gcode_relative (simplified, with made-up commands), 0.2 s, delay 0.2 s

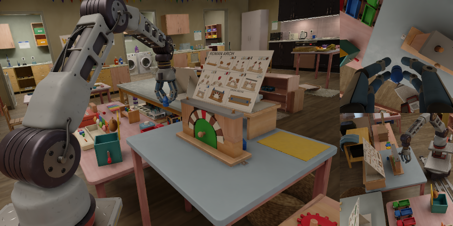R 916 -259 202, 1 0 -100, -47 -88 -1, 21, tips 19 -18 146, 18 18 147, -18 21 148, -18 -20 147. Base. Camera -126 -319 472, 95 5 -31, 2 -100 -9

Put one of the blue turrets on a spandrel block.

G91 G1 X4.3 Y-32.4 Z18.6 A0.0 B0.0 C0.0 S21.0
M100 (ring) 0.0 1.1 -0.5
